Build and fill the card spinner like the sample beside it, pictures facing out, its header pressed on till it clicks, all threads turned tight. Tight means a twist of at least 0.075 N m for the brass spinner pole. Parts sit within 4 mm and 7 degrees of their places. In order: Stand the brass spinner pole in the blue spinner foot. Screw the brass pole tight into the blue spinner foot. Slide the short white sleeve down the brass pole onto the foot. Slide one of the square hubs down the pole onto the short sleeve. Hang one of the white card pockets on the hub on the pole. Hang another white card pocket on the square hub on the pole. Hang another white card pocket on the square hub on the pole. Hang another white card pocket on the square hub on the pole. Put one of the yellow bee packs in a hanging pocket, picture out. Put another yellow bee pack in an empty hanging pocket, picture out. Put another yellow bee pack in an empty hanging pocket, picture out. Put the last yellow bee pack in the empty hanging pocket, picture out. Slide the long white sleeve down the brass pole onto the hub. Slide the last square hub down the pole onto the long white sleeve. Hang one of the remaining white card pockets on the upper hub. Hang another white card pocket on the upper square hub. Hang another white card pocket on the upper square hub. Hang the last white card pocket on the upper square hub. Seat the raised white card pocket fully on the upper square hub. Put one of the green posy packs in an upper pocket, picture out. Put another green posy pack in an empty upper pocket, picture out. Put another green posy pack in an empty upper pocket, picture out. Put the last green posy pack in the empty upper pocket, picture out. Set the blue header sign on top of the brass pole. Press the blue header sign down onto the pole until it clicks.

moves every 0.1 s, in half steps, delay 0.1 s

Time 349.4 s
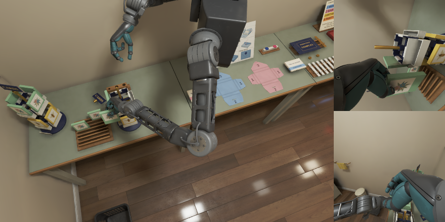C562 R455653401516581443404498471019t515529624i523564625m506564625r490541566e482658516 L424729378428566477531499405009t515466625i524443626m506442625r490458557e537678316

L559476565502490499500e551562550
L539492554501494498500e529552544
L519504538e511536532
L506510521500498500500e503520518
L500508508
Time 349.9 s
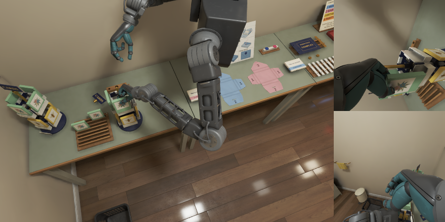C562 R455653401516581444404498471019t515529624i523564625m506564625r490541566e482658516 L437724392431567472538500407009t515466625i524443626m506442625r490458557e549692327

L499504504
hold
L500500500
hold
hold
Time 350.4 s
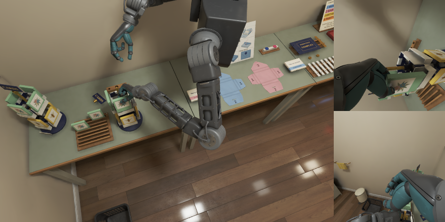C562 R455652401516581444404498471019t515529624i523564625m506564625r490541566e482658516 L437725393431567472538500408009t515466625i524443626m506442625r490458557e548693328

L496508507504498499500
L493516514508498498500
L493524512508498498500
L498526507
L500530500
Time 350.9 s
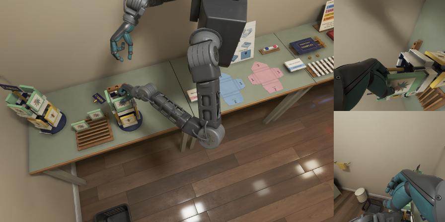C562 R455653401516581444404498471019t515529624i523564625m506564625r490541566e482658516 L436728395432568474539503408009t515466625i524443626m506442625r490458557e548695330

L502530499
L501530498
L502526499
L499516498500502500500
L498506499500506500500
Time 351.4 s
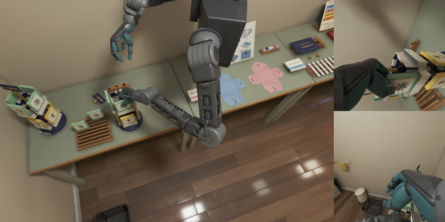C562 R455652401516581444404498471019t515529624i523564625m506564625r490541566e482658516 L436735395432569474539503408009t515466625i524443626m506442625r490458557e550697332

L495498497500506500500
L495498497500506500500
L498500499500506500500
L498500499
hold
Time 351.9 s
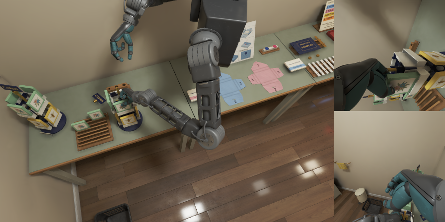C562 R455652401516581444404498471019t515529624i523564625m506564625r490541566e482658516 L436736394431569477535504406009t515466625i524443626m506442625r490458557e547694328

L500498500500502500500
hold
hold
hold
L500500500t501491497i499505498m500503498
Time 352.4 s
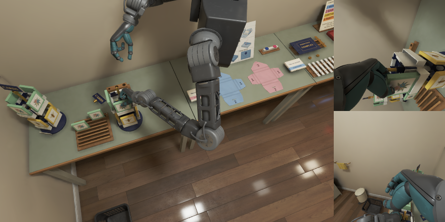C562 R455652401516581444404498471019t515529624i523564625m506564625r490541566e482658516 L436736394431569478533503406009t515466625i524443626m506442625r490458557e546693327

Lt500499500i500501500m500501500
Lt500502500i500498500m500498500
Lt500504500i500496500m500496500
Lt500507499i500491499m500492499r500501502
Lm500494500r500501505
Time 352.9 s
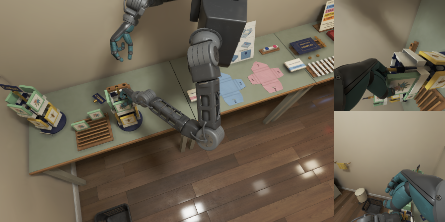C562 R455652401516581444404498471019t515529624i523564625m506564625r490541566e482658516 L436736394431569478533503406016t514470625i524439626m506438625r490458557e546693327

Lt501502500i500496500r500501505
Lr500501506
L507494502r500501505
L518482505t500499500
L529462509501498498500
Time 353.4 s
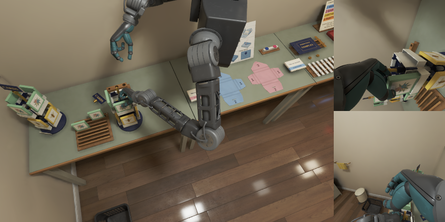C562 R455652401516581444404498471019t515529624i523564625m506564625r490541566e482658516 L436735395431569478533503406024t515473625i524434626m506434625r490460565e547692327

L534440510503496497500
L521418507507494494500
L498396499511488489500e475494490
L468390490517482485500e446500492
L448404483522480482500e428502495
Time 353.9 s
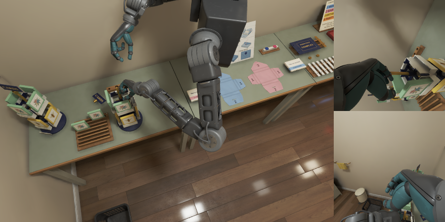C562 R455652401516581443404498471019t515529624i523564625m506564625r490541566e482658516 L440716396436574478540507409024t515473625i524434626m506434625r490460566e548690325

L431440475524478483500e425506500
L422488471526478482500e441516512
L429528474525478485500e462524521
L442548478522482488500
L463550485517486493500
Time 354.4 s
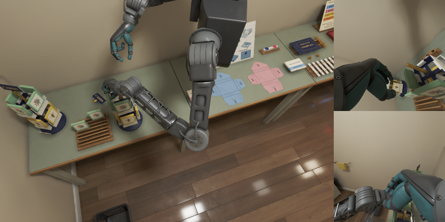C562 R455652401516581444404498471019t515529624i523564625m506564625r490541566e482658516 L424710390452586485558519421024t515473625i524434626m506434625r490460566e532693326

L477538492512490497500
L489524497
L495510497
L499502498500500500500
hold
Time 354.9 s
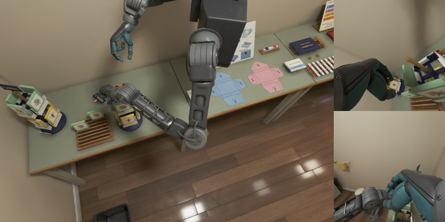C562 R455652401516581444404498471019t515529624i523564625m506564625r490541566e482658516 L420717388455588489563523426024t515473625i524434626m506434625r490460566e532696330

hold
B500500501
B500500505
B500500511
L500500500 B500500517
B500500523
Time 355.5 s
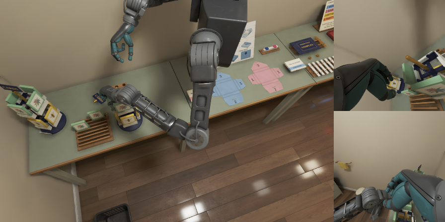C562 R456652399517581444405498469019t515529624i523564625m506564625r490541566e481658515 L421717385455588488564523427024t515473625i524434626m506434625r490460566e533696329

B500500530
B500500536
B500500542
B500500547
B500500553
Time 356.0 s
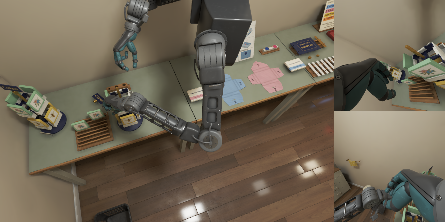C562 R462652387523581446410498457019t515529624i523564625m506564625r490541566e474658506 L429717369457588483573523435024t515473625i524434626m506434625r490460566e546696327

B500500558
B500500563
B500500567
B500500571
B500500575
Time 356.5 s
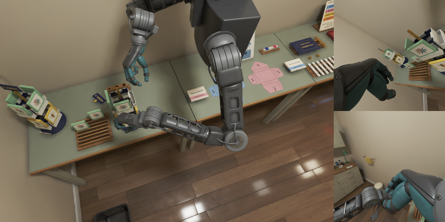C562 R477652368535581453421498439019t515529624i523564625m506564625r490541566e463658488 L449717343461588474585523452024t515473625i524434626m506434625r490460566e571696327

B500500579
B500500582
B500500584
B500500586
B500500588
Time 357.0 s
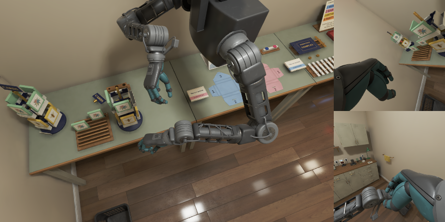C562 R503652348547581464441498419019t515529624i523564625m506564625r490541566e455658460 L482717316470588464595523478024t515473625i524434626m506434625r490460566e604696336

B500500590
B500500591
B500500592
B500500592
B500500591
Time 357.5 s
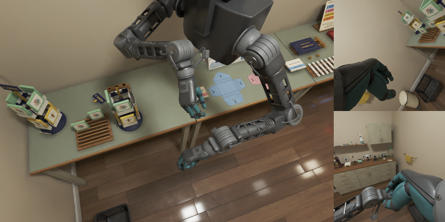C562 R536652336555581481470498405019t515529624i523564625m506564625r490541566e456658427 L527717299483588456597523510024t515473625i524434626m506434625r490460566e636696356

B500500590
B500500589
B500500587
B500500585
B500500582
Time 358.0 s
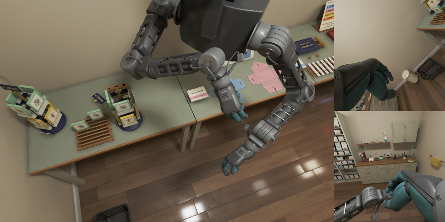C562 R572652334559581499501498400019t515529624i523564625m506564625r490541566e467658395 L574717297498588453589523539024t515473625i524434626m506434625r490460566e660696385

B500500579
B500500576
B500500573
B500500568
B500500564
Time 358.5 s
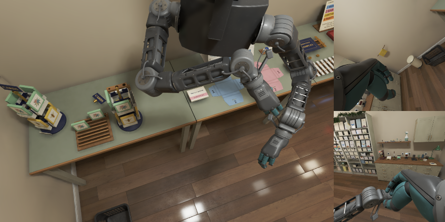C562 R601652342557581515528498404019t515529624i523564625m506564625r490541566e485658372 L614717307511588455575523562024t515473625i524434626m506434625r490460566e673696415

B500500559
B500500554
B500500548
B500500543
B500500537
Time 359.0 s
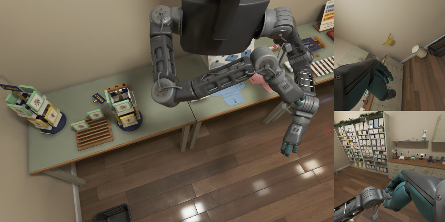C562 R620652353553581526547498411019t515529624i523564625m506564625r490541566e501658359 L640717320519588457562523575024t515473625i524434626m506434625r490460566e677696439

B500500532
B500500525
B500500519
B500500513
hold
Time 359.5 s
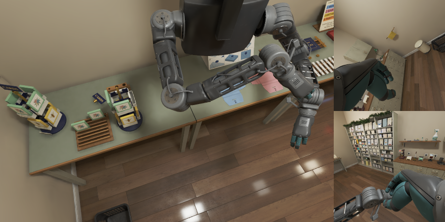C562 R629652359550581531555498416019t515529624i523564625m506564625r490541566e510658353 L652717329523588460554523581024t515473625i524434626m506434625r490460566e677696452

hold
hold
R483514492t500492500i500509500m500508500
R464530483501500498500
R436552472502502493500
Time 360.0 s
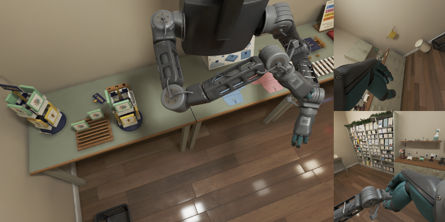C562 R627654358550581531555498417028t515526624i523568625m506568625r490541566e510659353 L652717329524588460554523581024t515473625i524434626m506434625r490460566e677696453

R416568465504502491500i500502500
R403578462506502492500m500501500
R399580463506502492500
R397580464504502493500e377548550
R394578467504502493500e375536559
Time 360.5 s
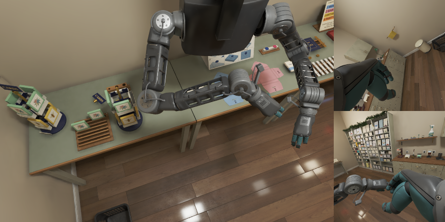C562 R605672349556576533553497416036t515522624i523572625m506572625r490541566e485674358 L652717329524588460554523581024t515473625i524434626m506434625r490460566e677696453

R392576469504504493500e381524565
R393576471503506495500
R392576475501514496500
R390574478501522498500
R390574482500532500500
